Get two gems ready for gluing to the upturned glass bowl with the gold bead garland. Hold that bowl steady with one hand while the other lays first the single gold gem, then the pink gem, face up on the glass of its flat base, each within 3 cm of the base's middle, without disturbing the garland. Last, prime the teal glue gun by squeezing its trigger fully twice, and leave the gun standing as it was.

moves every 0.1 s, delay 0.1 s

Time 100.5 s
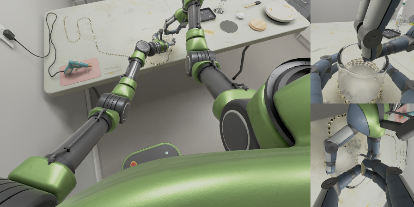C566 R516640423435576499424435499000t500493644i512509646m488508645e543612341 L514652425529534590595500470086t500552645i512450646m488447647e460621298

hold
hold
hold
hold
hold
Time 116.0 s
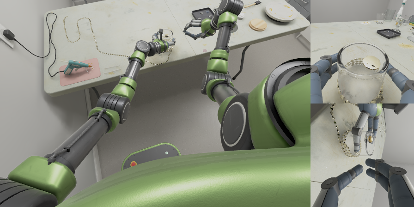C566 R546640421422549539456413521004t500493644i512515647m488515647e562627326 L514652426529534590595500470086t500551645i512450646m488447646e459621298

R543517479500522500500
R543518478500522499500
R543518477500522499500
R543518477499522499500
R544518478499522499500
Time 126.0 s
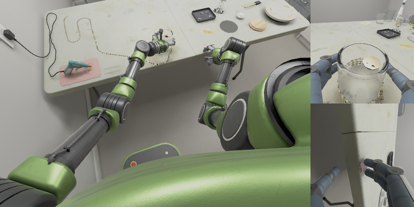C566 R580668412474553581484415551048t500447645i512512647m488512646e561646299 L514652426529534590595500470086t500551645i512450646m488447646e459621298

R500500499504500501500t500506500
R500500499504500501500t500506500
R499500499504500501500t500506500
Rt500505500
Rt500505500
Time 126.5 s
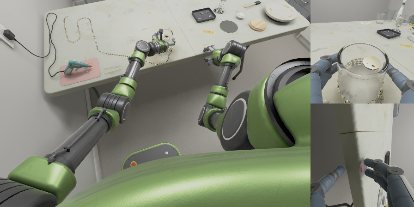C566 R580668412473548584486412546038t500456645i512512647m488512646e560647296 L514652426529534590595500470086t500551645i512450646m488447646e459621298

Rt500505500
Rt500505500
R500499499t500505500
Rt500505500
R500499498t500505500
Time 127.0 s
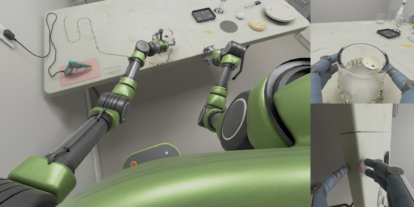C566 R580668412473547584486412545032t500463645i512512647m488512646e560647296 L514652426529534590595500470086t500551645i512450646m488447646e459621298

R500499497t500505500
Rt500505500
R500499497t500505500
R500499497t500505500
R501499497t500505500
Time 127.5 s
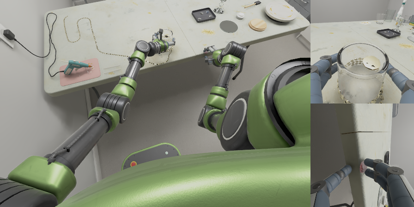C566 R580668411473547584486412545025t500470645i512512647m488512646e560648295 L514652426529534590595500470086t500551645i512450646m488447646e459621298

R501499497t500505500
Rt500505500
R500500497t500505500
Rt500505500
Rt500505500
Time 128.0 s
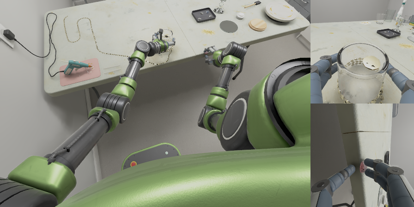C566 R581668411473547584486412545017t500478645i512512647m488512646e560648295 L514652426529534590595500470086t500551645i512450646m488447646e459621298

Rt500505500
Rt500505500
Rt500505500
Rt500505500
Rt500505500
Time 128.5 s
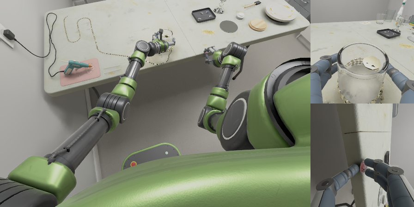C566 R581669410473547584486412545010t500485645i512512647m488512646e560648294 L514652426529534590595500470086t500551645i512450646m488447646e459621298

Rt500505500
Rt500505500
Rt500505500
Rt500505500
Rt500505498i500494498m500496499
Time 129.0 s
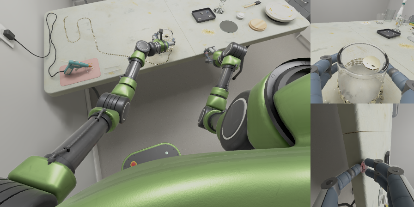C566 R581669410473548584486412545005t500490646i512513648m488512647e560648294 L514652426529534590595500470086t500551645i512450646m488447646e459621298

Rt500510495i500489496m500492497
Rt500514492i500485494m500488495
hold
R499499500m500489495
Rm500489496
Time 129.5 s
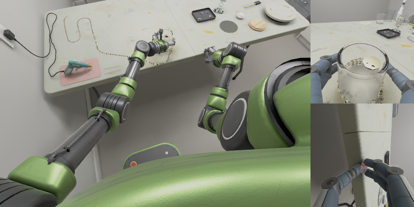C566 R581669410473547584486412545001t500493644i512512647m488511646e560648294 L514652426529534590595500470086t500552645i512450646m488447646e459621298

hold
hold
hold
hold
hold
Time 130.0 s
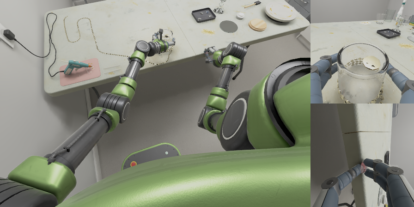C566 R581668410473547584486412545001t500493644i512511647m488510646e560648294 L514652426529534590595500470086t500552645i512450646m488447646e459621298

hold
hold
hold
hold
hold
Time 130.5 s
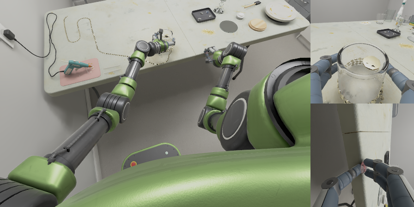C566 R581668410473547584486412545001t500493644i512511647m488510646e560648294 L514652426529534590595500470086t500552645i512450646m488447646e459621298

hold
hold
hold
hold
hold
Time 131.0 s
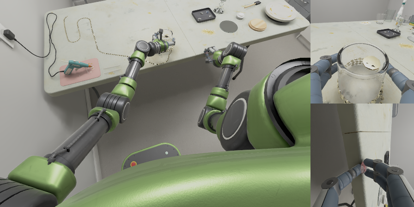C566 R581668410473547584486412545000t500493644i512511647m488510646e560648294 L514652426529534590595500470086t500552645i512450646m488447646e459621298

hold
Rt500511495i500485494m500488495
hold
hold
hold
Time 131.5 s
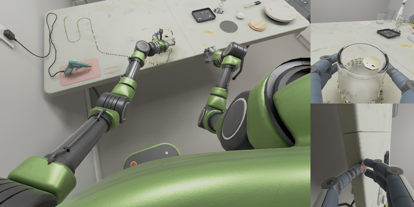C566 R581668410473547584486412545000t500493644i512511647m488510646e560648294 L514652426529534590595500470086t500552645i512450646m488447646e459621298

hold
hold
hold
hold
R499493500
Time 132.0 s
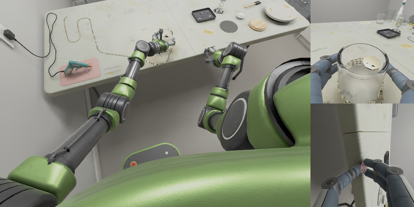C566 R581668410473547584486412545000t500493644i512511647m488510646e560648295 L514652426529534590595500470086t500552645i512450646m488447646e459621298

R498485499500499500500
R493475502500495500500
R487468505500491500500
R479468510500485499500
R473473514500481499500
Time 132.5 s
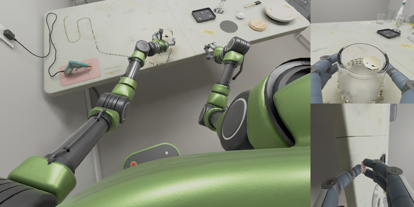C566 R577660412466548581482412544000t500493644i512510647m488510646e562646299 L514652426529534590595500470086t500552645i512450646m488447646e459621298

R469476517500478499500
R467477518499477499500
R467478517499476499500
R467478518499476499500
R467478518500476500500
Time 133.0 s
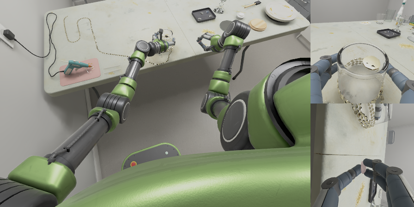C566 R565652418445549568469413538000t500493644i512510647m488510646e563640309 L514652426529534590595500470086t500551645i512450646m488447646e459621298

R467477518499477500500
R466477518499477499500
R466477518499477499500
R466478518500477499500t500510496
R467478517500477499500
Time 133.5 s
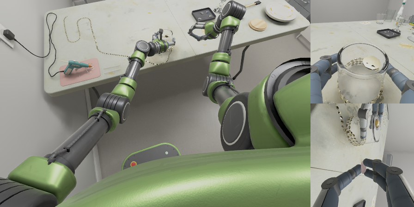C566 R551643426426550545457414526000t500493644i512510647m488510646e564629324 L514652426529534590595500470086t500551645i512449646m488447646e459621298

R466481515499477497500
R465484512499478495500
R463489507499479492500
R462493503499480490500
R461496501499481489500
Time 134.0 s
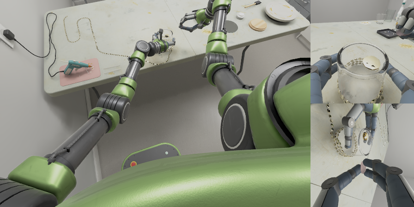C566 R536637431419555519446417512000t500493645i512510647m488509646e560613338 L514652425529534590595500470086t500551645i512449646m488447646e459621298

R461498500498483488500
R459502499499486486500
R458505498499490484500
R463507498500494485500
R471506498500497487500
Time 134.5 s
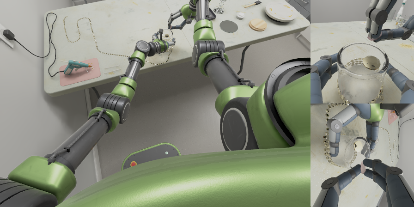C566 R519638431430572500428430500000t500493645i512510647m488509646e545602346 L514652425529534590595500470086t500551645i512450646m488447646e460621297

R483503498
hold
hold
hold
hold
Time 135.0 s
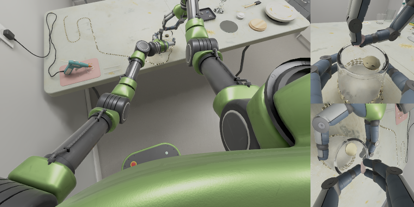C566 R515640431435576499424435499000t500493645i512510647m488509646e542602346 L514652425529534590595500470086t500551645i512449646m488447646e460621298

hold
hold
hold
hold
hold
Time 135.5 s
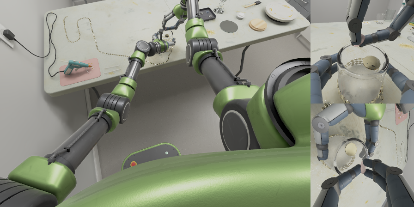C566 R515640431435576499424435499000t500493645i512510647m488509646e542602346 L514652425529534590595500470086t500551645i512449646m488447646e460621297

hold
hold
hold
hold
hold
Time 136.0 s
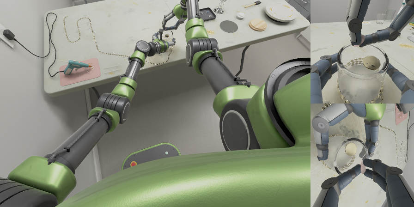C566 R515640431435576499424435499000t500493645i512510647m488509646e542602346 L514652425529534590595500470086t500551645i512449646m488447646e460621297

hold
hold
hold
hold
hold
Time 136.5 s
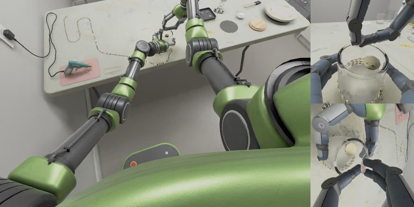C566 R515640431435576499424435499000t500493645i512510647m488509646e542602346 L514652425529534590595500470086t500551645i512449646m488447646e460621297

hold
hold
hold
hold
hold
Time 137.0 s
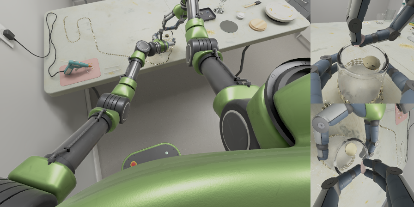C566 R515640431435576499424435499000t500493645i512510647m488509646e542602346 L514652425529534590595500470086t500551645i512449646m488447646e460621297

hold
hold
hold
hold
hold
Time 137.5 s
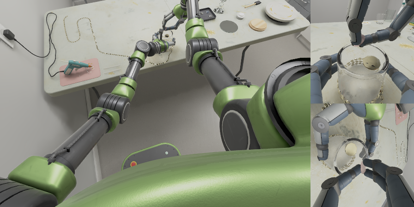C566 R515640431435576499424435499000t500493645i512510647m488509646e542602346 L514652425529534590595500470086t500551645i512449646m488447646e460621297

hold
hold
hold
Rt500509496i500486493
hold
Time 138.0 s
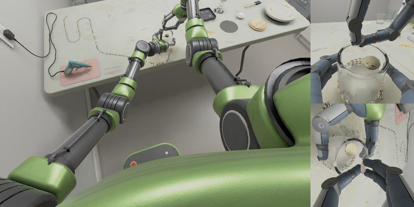C566 R515640431435576499424435499000t500493645i512510647m488509646e542602346 L514652425529534590595500470086t500551645i512449646m488447646e460621297

hold
hold
hold
hold
R499501498
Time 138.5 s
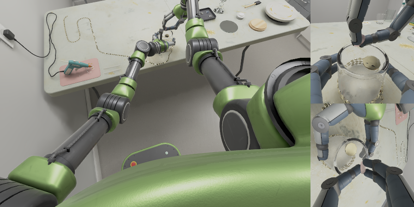C566 R515640431435576499424435499000t500492645i512509646m488509646e542602346 L514652425529534590595500470086t500551645i512449646m488447646e460621297

R499502498
R499504498
R500505498
R500506498
R499499498
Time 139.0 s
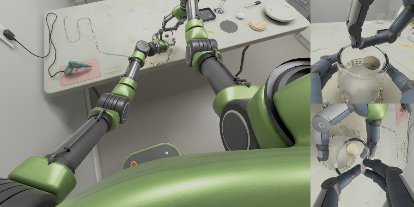C566 R515641431435576499424435499000t500493644i512509646m488509646e542602346 L514652425529534590595500470086t500551645i512449646m488447646e460621298

R499498498
hold
hold
hold
hold
